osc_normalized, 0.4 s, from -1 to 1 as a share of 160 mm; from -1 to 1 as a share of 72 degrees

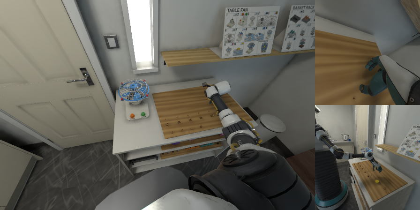R 439 -692 83, 0 0 -100, 57 -82 0, 54, tips 15 12 124, 23 81 125, 6 81 125, -10 40 66, -21 39 59. Base. Head -26 47. Camera 70 -42 705, 60 -30 -74, -44 -90 0

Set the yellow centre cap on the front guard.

[-0.002, -0.002, 0.000, 0.000, 0.000, 0.000, -0.11, 0.000, 0.000, 0.000, 0.000, 0.000, 0.000, 0.000, 0.000, 0.000, 0.000, 0.000, 0.000, 0.000, 0.000, 0.000, -0.148, -0.264, -0.050, 0.000, 0.000]
